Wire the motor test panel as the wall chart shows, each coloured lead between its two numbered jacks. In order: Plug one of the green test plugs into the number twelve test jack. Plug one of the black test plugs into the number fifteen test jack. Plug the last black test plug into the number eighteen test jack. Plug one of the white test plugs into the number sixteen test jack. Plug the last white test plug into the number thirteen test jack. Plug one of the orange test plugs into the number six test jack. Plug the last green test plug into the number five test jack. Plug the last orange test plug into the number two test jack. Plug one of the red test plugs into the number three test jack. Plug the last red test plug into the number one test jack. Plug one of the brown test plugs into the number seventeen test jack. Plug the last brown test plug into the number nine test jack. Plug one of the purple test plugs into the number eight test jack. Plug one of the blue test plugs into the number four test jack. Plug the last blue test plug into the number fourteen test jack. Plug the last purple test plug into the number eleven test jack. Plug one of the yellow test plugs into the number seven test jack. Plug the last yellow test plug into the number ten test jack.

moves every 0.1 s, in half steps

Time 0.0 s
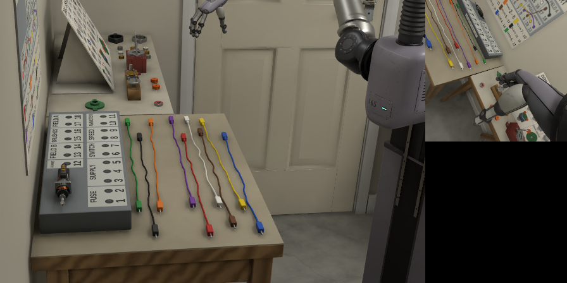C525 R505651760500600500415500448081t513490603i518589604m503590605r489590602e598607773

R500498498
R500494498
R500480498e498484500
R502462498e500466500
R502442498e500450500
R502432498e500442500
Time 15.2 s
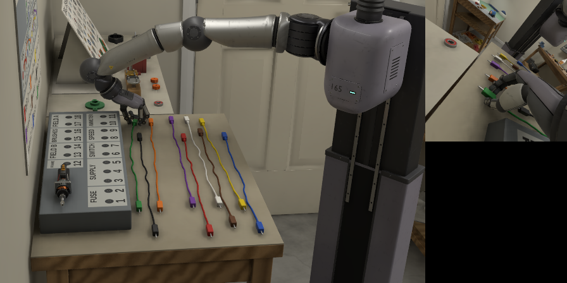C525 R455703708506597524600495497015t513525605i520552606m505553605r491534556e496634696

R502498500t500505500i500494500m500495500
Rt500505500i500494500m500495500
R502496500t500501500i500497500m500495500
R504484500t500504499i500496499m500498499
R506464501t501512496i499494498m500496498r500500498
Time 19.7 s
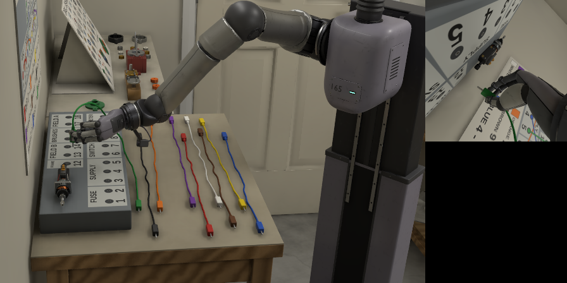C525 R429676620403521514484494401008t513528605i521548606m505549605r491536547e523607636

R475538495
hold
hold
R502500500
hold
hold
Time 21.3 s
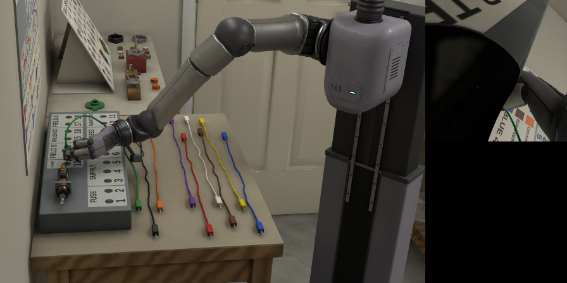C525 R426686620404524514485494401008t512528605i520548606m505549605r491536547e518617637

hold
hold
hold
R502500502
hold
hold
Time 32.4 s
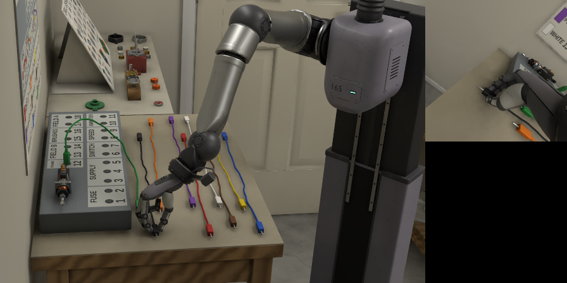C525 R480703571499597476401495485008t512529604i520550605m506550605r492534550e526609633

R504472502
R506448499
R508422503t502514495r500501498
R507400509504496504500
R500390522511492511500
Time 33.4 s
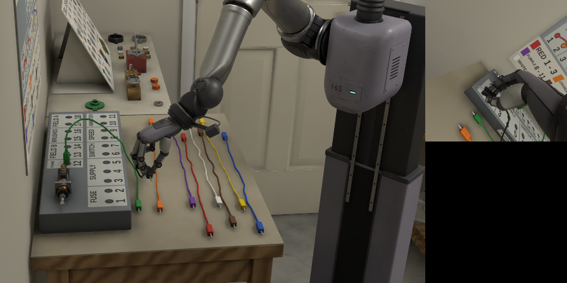C525 R474673584481598494408480466008t513529604i520550605m506550605r492536547e530587645

R451436598545466543500e537448528
R447454605545466543500e523460530
R444472609545466543500e506472532
R441486615545466543500e484482538
R441494617545466543500e469488546
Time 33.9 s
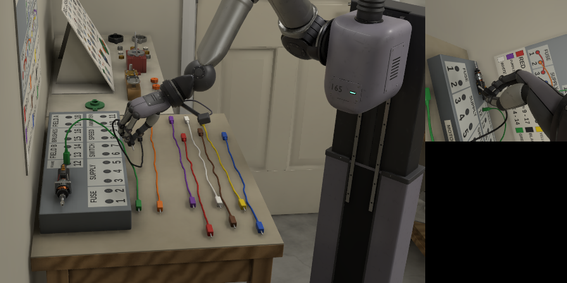C525 R462665604453587514426470440008t513529604i520550605m506550605r491536547e533579651

R441500617543466543500
R441502617543466543500
R441504617543466543500
R441506619545466543500
R439506620545466543500
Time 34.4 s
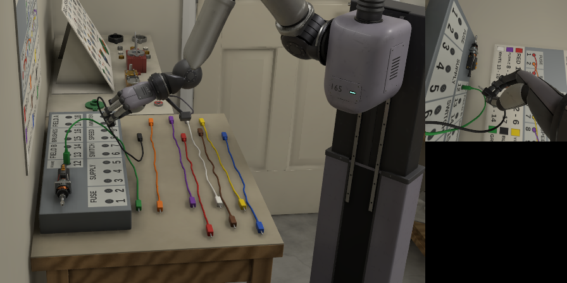C525 R449665627427564523450472418008t513529604i520550605m506550605r491536547e525579660

R439506620545464543500e448522552
R439506620545464543500e448526552
R439508618543466541500
R436514608540470538500
R429524586534474532500
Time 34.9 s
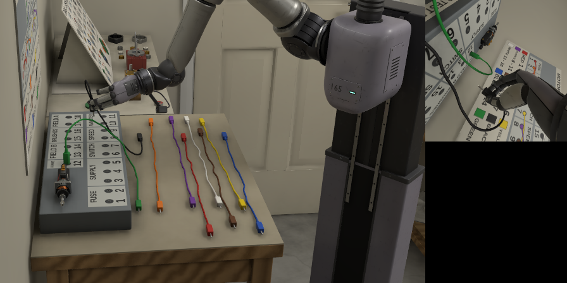C525 R435666649408536518476487404008t513529604i520550605m506550605r492536547e515584669

R422538559525480523500
R423552533516488516500
R431560514509494509500
R448560502
R466548498t503516494i498492497m499493497
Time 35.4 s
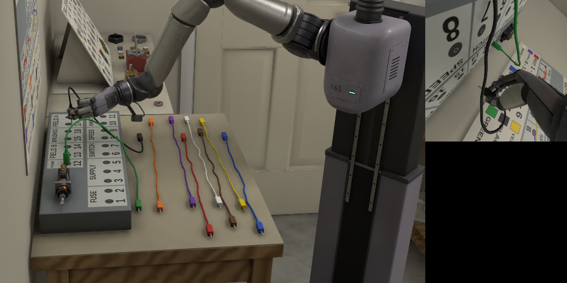C525 R422676654404526515484495402008t513529604i520550605m506550605r492536547e505598670

R482534498t503514495i498493498
hold
Rt502514495m499494498
hold
hold
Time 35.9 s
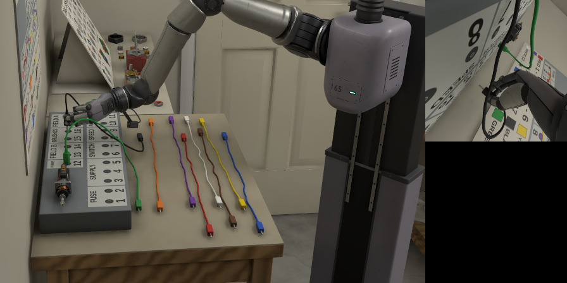C525 R420679654404526515483495402008t514530604i520551606m505550605r492536547e503603670

hold
R502506500506500499500
R502516500510500499500
R502524500516498498500t500513495
R504530498518498498500
R504526500
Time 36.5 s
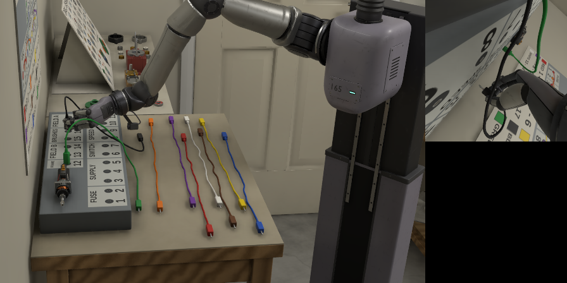C525 R420682654405526516484501401008t513530604i520551606m505550605r491536547e503605668

R502522500510500501500e496516496
R502516500
R502512500
R502506500500500500500
hold
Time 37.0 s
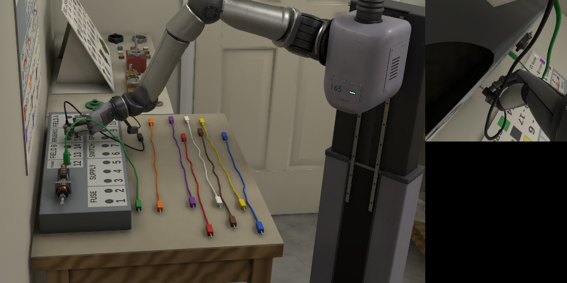C525 R420686654405525517484505401008t513530604i520551606m505550605r491536547e502607667

hold
hold
R502504502488500497500t501521491i499488495m500491495
R502510504475500497500t503529486i498484493m500486493
R502516504473500497500t504531483i497483492m500485492
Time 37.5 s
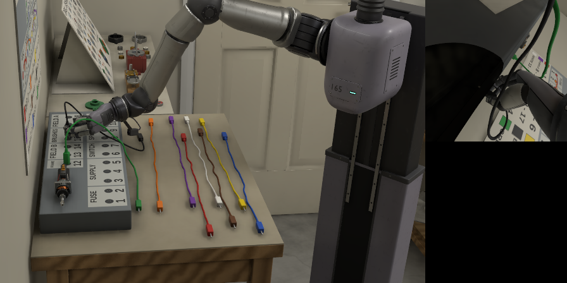C525 R420687654405527515484499401007t512530604i521549605m506550605r491536547e501608669

R503522508479500496500t505535480i496482492m499483491
R501526506485500496500t506538476i495480490m497481489
R503528508487500493500t507539474i496479490
R501530508t509540473i495478489m499480488
R501528508t510540474m499479488
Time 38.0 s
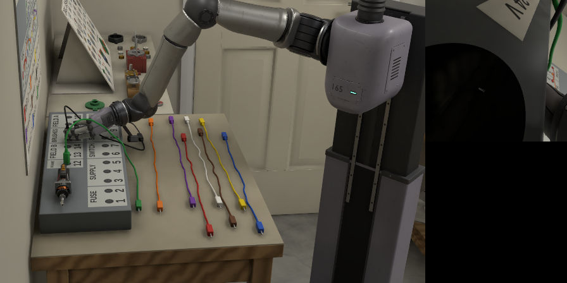C525 R420690655405529512484488402006t509531603i520549605m504551605r492536547e499612672

R503514506502502498500
R502504504506502499500
hold
R502504504
R502504504504500498500
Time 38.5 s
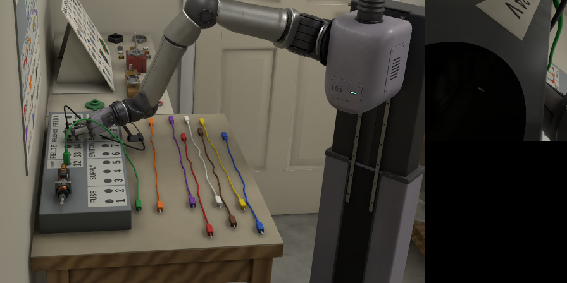C525 R420689655405529512484490402006t510531604i520549605m506551605r491536547e499612672

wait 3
R500500500500500500500
hold
hold
R502500500
R502498500
hold
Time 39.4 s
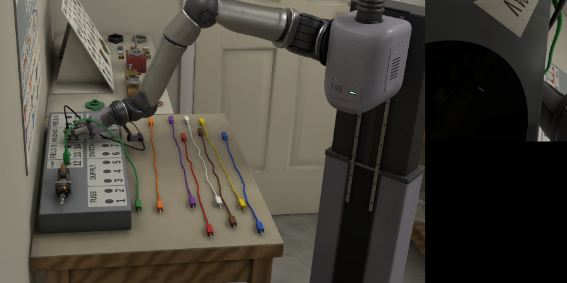C525 R420689655405529512484490402006t511531604i520549605m506551605r491536547e500611672

hold
hold
R502498500
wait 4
R502500500t507538477i496479490m498480489
R502504502t504523489i497489495m499489494r500499503
R502506504502500498500t502501499i500502499m499501499r500499504
Rt502491501i501507500m500506500r500497506
Rt503489501i501508500m500507500r500499506
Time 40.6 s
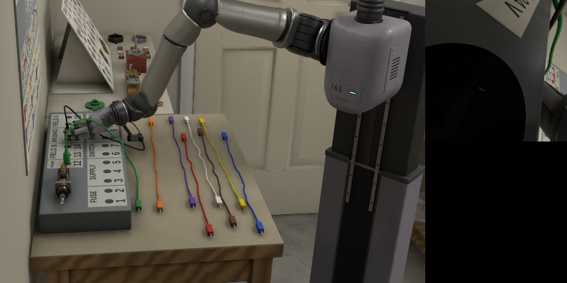C525 R420690655405529512484490402011t511529604i520553605m505554605r492534551e500611672

Rt503489501i501507501
Rt501496500i500503500m500502500
Ri500499500
R504496498t499501500m500499500
R506494497t499501500i500499500
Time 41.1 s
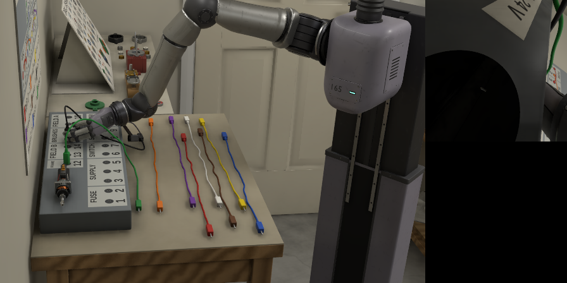C525 R420690655405530513484491402024t513521604i520557605m506558605r492534555e500611672

R510490499
R520482498
R532468496
R542448495
R546428497504496498500
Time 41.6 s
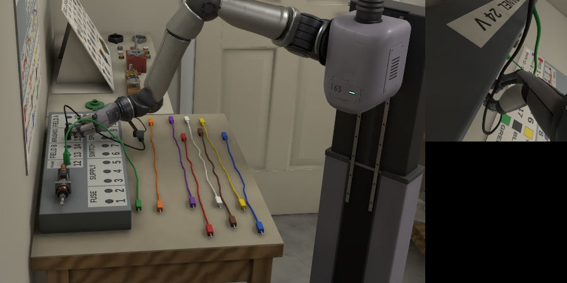C525 R424685654405530512484491402023t513521604i520557605m506557605r492534555e501606671

R547418503509488493500
R546420511519478486500
R543434521528466477500
R540448530533458470500
R536458534539454467500
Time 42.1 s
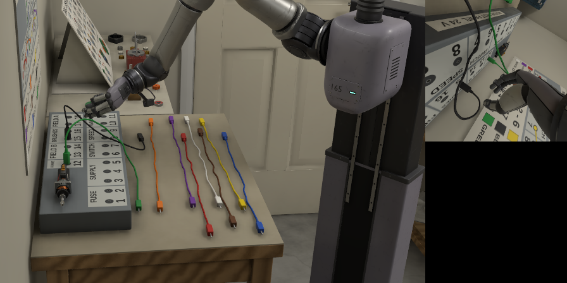C525 R432673656408540500502506400023t513521604i520557605m506557605r492534555e509590673

R537464538540452465500
R537470538542450465500
R537476540544450465500
R539484542544450463500
R539490542544450463500
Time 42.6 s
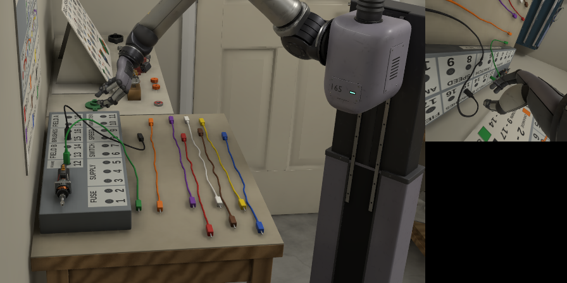C525 R439668663422561486537527411023t513521604i520557605m506557605r492534555e515583674

R541494540544450463500
R541496540544450463500
R541496540544450463500
R541496540542448463500
R538496538542448461500
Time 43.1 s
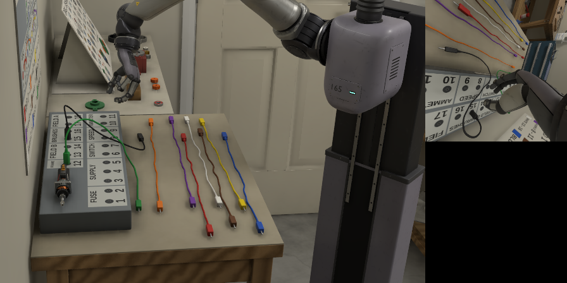C525 R447668671445582484571536439023t513521604i520557605m506557605r492534555e514586668

R538498536542448463500
R536502534542450463500
R536508532542450463500
R531516529542450463500
R529526525542450463500
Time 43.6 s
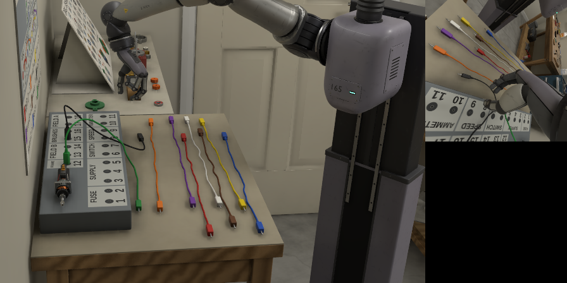C525 R454670677470595494593527476023t513521604i520557605m506557605r492534555e510594662

R527532523542450463500
R527536521542448463500
R526538519540448465500
R524544517538452465500
R522554516535458470500e496584460
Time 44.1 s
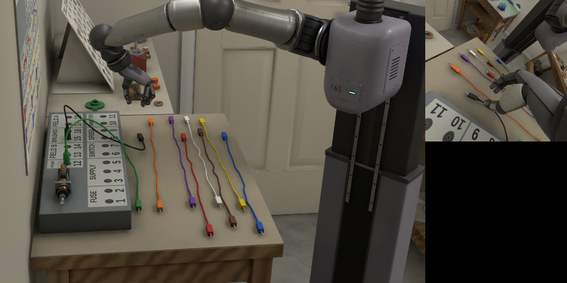C525 R459678682492599514599506513023t513521604i520557605m506557605r492534555e507607655

R520566514527466475500
R515578508520476484500
R511578505e494570487
R506566503506492495500e499562490
R504548502
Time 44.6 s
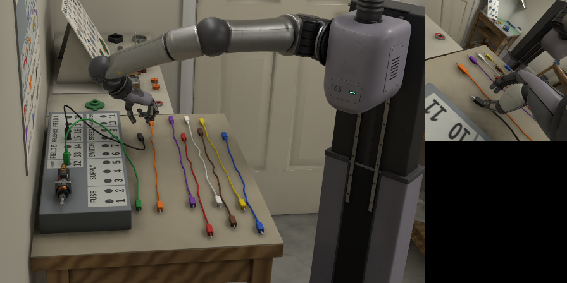C525 R461691684499597525596495526023t513521604i520557605m506557605r492534555e506622651

hold
hold
hold
hold
hold
R502512500500498502500
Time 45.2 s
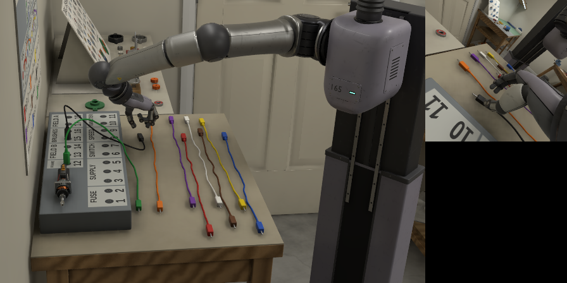C525 R461694684499597525596494527023t513521604i520557605m506557605r492534555e506625651

R502524500500494502500
R502538498500492502500
R500544498500490502500
R500542498
R502532498
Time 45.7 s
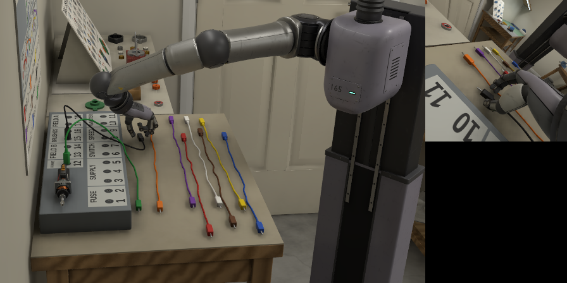C525 R461701683497597525595495531023t513521604i520557605m506557605r492534555e506629650

R502520500
R502508500500498500500
hold
hold
hold
Rt500504500i500495500m500496500
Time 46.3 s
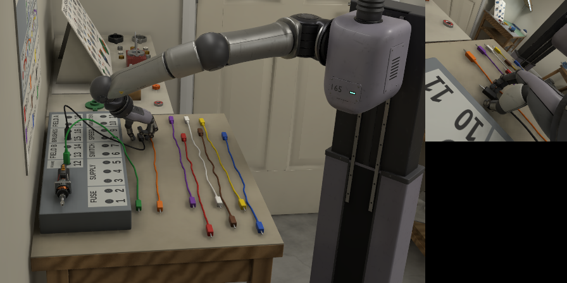C525 R461703683497597525595495532023t513521604i520557605m506557605r492534555e506631651

hold
Rt500504500i500495500m500496500
Rt500504500i500495500m500496500
Rt500504500i500495500m500496500
Rt500504500i500494500m500496500
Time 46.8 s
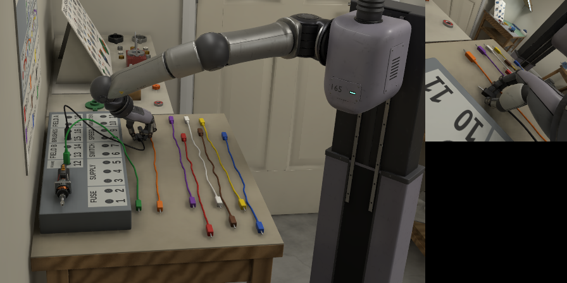C525 R461703683497597525595495532011t513527605i520550606m506551605r492534555e506631651

Rt500499500i500499500m500496500
Rt500499500m500495500
Rt500506498i499496498m499499499
Rt501515496i498492498m499497498r500500498
R502500500t502522492i498489496m499494496
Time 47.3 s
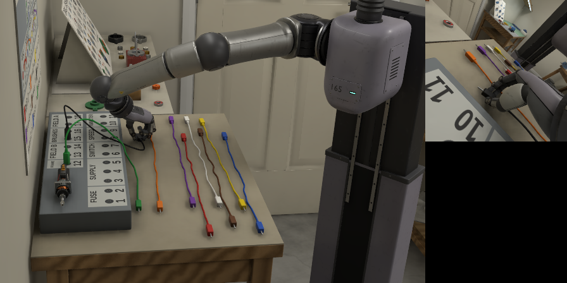C525 R461703683497597525595495532009t512528604i520548606m505549605r492534554e506631651

Rt503521492i498489496m500492496r500500497
Ri498488495
Rr500500498
Rr500500498
Ri497489496r500500498
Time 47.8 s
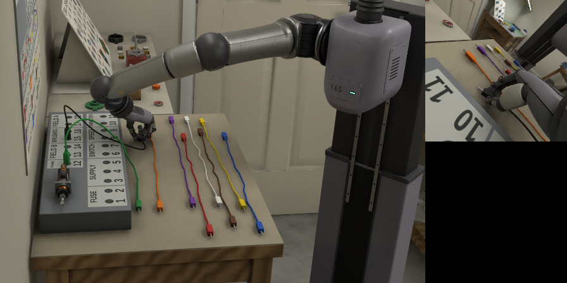C525 R461703683497597525595495532008t512528604i521548606m506549604r492534551e506631651

R502494500
R504488500r500500498
R506468501
R508442501
R510418501498502502500r500501498
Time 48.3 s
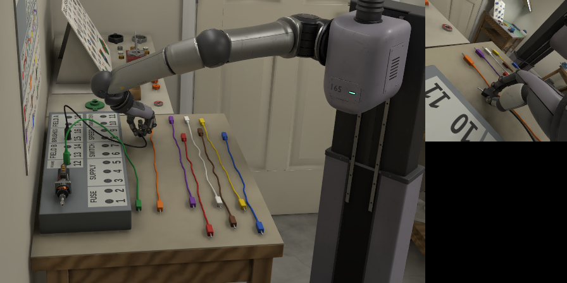C525 R461698684497597525595495532008t512528604i521548606m506549605r492534549e507628649

R510400501494506505500
R507398505487516512500
R501408506478526519500
R495422509469536526500i497488495r500501499
R489436509463544532500
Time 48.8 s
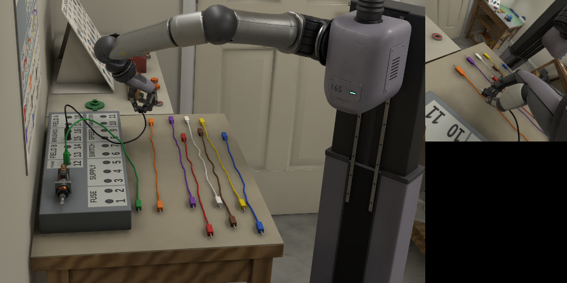C525 R461681684490598514598508519008t512528604i521548606m506549605r492535547e509614649

R487444510460548535500
R485448510458550537500
R485450510456550537500
R485450508456550537500
R485452508456552537500
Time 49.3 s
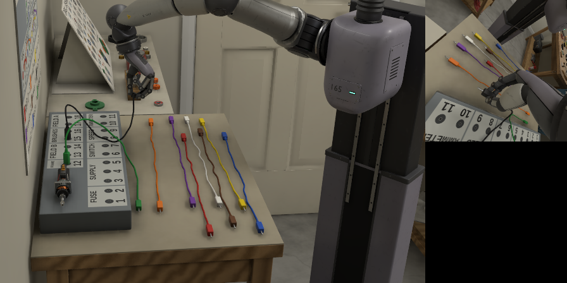C525 R457672685467594493593531482008t512528604i521548606m506549605r492536546e510599657

R483456508456552537500
R479464508456552537500e516436557
R473472509456550539500t504520492
R467482510456550539500
R461492508456550539500
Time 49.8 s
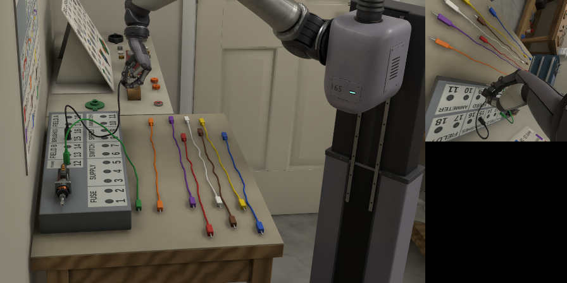C525 R451666686441579483571540443008t512528604i521548606m506549605r492536546e513587667

R457498509456552537500
R455500509456552537500
R455502509456552537500
R455502509456552537500
R455504507456550537500
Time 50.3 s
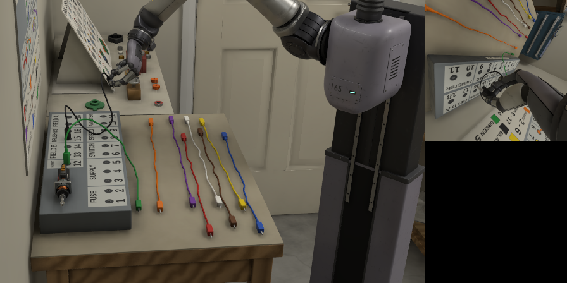C525 R441665688419558486537532413008t512528604i521548606m506549605r492536546e513583679

R453502507456550537500t505520492
R452504505456550537500
R452502505456552539500
R450506506458552537500
R446510504462548535500
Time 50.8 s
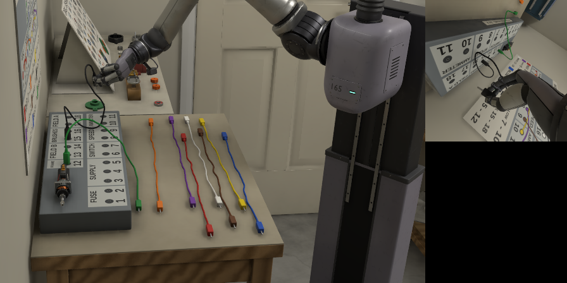C525 R431666689406534502501509400008t513528604i521548606m506549604r492536546e511585691

R438522501467540528500
R429536496476530521500
R427550494483520514500
R431560492
R447560494
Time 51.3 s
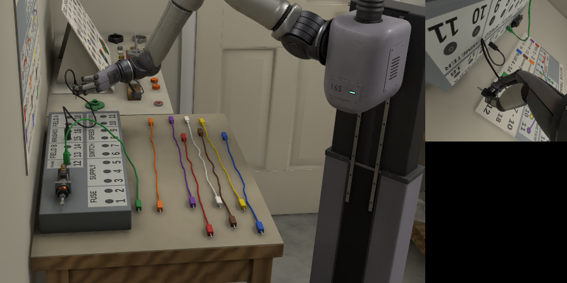C525 R418673689404524514484495401008t513528604i521548606m506549604r492536546e503598698

R465548496
R482532498
R494516499
Re499510512
hold
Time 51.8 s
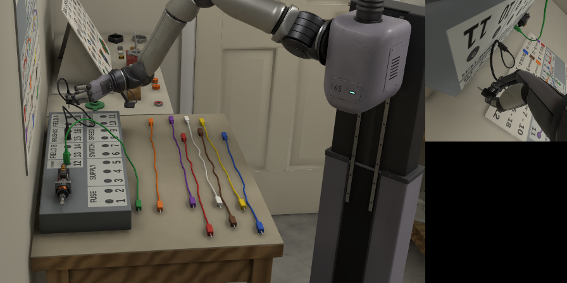C525 R414679689404524515484494402008t513528604i521548606m506549604r492536546e500606699

hold
Rt502520492
hold
R502502498
R502510498
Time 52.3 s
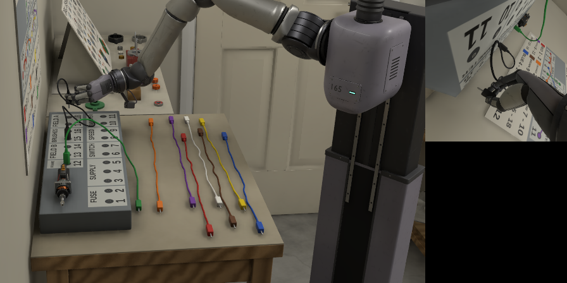C525 R414679688404524514484494401008t512528604i521548606m506549605r492536546e501606700

R500520496
R500528496498500500500
R499530494
R502526496
R502520498
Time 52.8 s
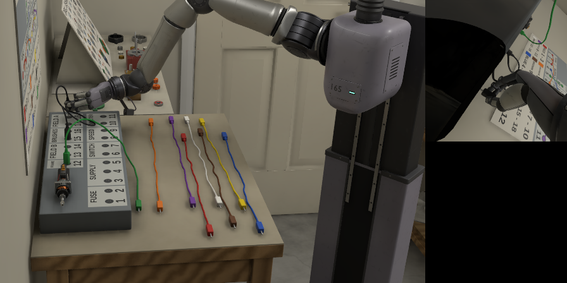C525 R414684688404524514484493402008t512528604i521548606m506549605r492536546e499610701

R502514500
R502508500
hold
hold
hold
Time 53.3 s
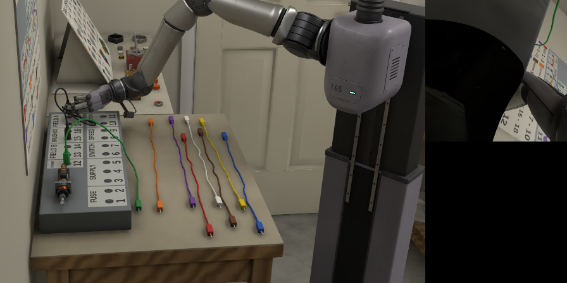C525 R414686688404524514484493402008t512528604i521548606m506549605r492536546e499612701

R502506500492500499500t503524489i496486494m498489495r500500501
R502512502485500496500t506536480i495480490m498483491
R500518502483500496500t507540475i495477488m498480489
R500522504485500496500t509540474m499480488
R500526504487500495500i495477488
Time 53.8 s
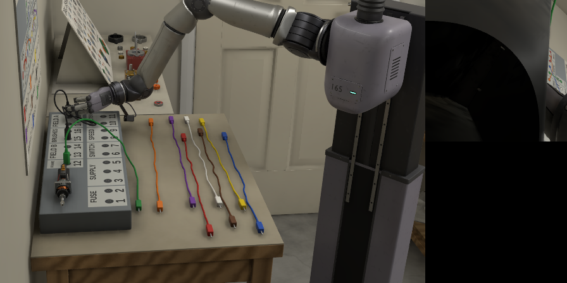C525 R414688688404526512484485402006t509530603i519547605m505550605r492536547e499614703

R501528506489500493500t510540474m499479488
R501528508491500493500
R501530508
R501520508502502496500
R501510506506502497500
